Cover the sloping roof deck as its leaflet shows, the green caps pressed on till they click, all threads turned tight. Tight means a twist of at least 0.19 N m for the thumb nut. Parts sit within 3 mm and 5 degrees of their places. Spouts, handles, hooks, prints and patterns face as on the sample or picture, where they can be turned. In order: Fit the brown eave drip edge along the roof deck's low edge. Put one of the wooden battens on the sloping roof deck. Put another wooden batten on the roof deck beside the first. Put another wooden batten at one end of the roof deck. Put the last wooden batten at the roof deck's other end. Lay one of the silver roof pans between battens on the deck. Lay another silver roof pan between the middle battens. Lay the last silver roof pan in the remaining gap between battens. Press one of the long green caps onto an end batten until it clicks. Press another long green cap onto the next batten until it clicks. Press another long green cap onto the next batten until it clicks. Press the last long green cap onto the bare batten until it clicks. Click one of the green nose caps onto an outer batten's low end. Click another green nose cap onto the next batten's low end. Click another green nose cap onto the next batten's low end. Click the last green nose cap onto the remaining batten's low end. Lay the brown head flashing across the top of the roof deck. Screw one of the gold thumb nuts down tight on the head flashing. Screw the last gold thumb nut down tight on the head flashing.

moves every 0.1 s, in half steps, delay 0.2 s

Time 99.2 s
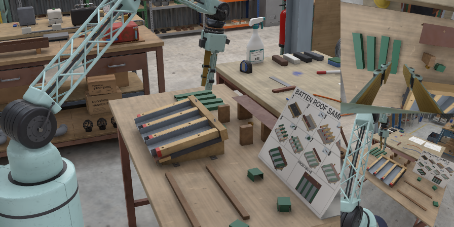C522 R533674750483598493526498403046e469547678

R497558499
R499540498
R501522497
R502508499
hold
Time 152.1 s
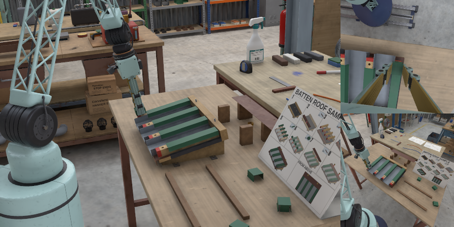C522 R455676700517599505474500597036e409492644

R502516506501498497500
R502512503
R503512501502500499500
R502512499
hold
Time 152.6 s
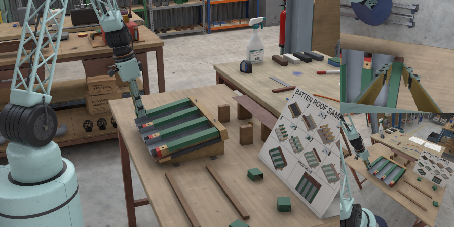C522 R455679701518598505474500597036e411493647

R500502500
hold
hold
R503506501
R504514499
R506518501
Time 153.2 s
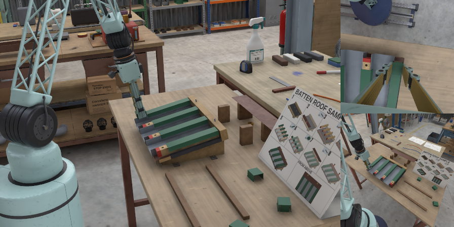C522 R455681701518598505474500597036e412494648

R504518499
R504518499
R503518501
R504520502
R507526503
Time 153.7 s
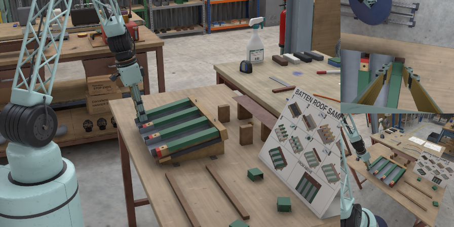C522 R456685701517598505474500597036e414496651

R507530503
R507532503
hold
R507530503
R506522501
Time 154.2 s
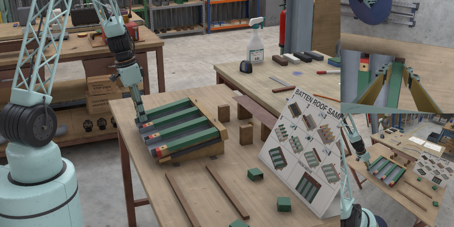C522 R456685701518598505474500597036e414496652

R504512502
R501504502
R500496500
R500492500
R500488500
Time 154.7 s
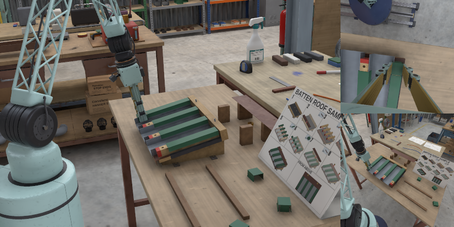C522 R456685701517598505474500597036e414496651

hold
hold
R500498500
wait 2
R500504500
R500506500
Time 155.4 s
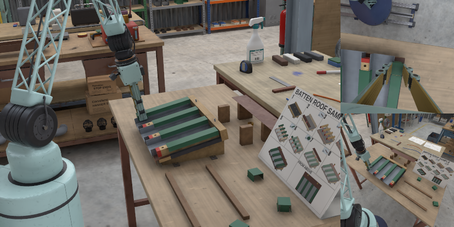C522 R456683701517598505474500597036e413495650

R501506502
R501504502499500498515
hold
hold
R500500500
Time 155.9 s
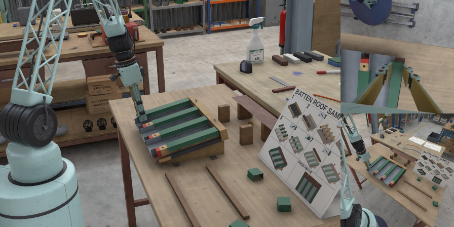C522 R456685701517598505474500597036e414496651

hold
hold
R500496500
R497476499
R497452495
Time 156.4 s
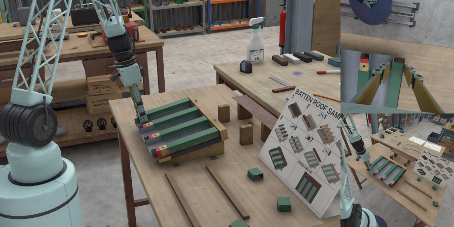C522 R456685701518598505474500597052e414496651

R506432480501502502503
R522430464499504503500
R538444452499514506500
R549466447499526506500
R561476436497532507500
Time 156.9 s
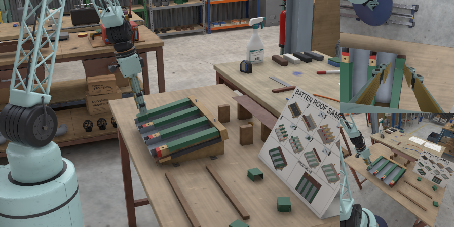C522 R459670696517598505476499597055e408488635

R569474426497530507500
R573472419497530507500
R573472419496530505500
R572472420496530505500
R572472420498530504500
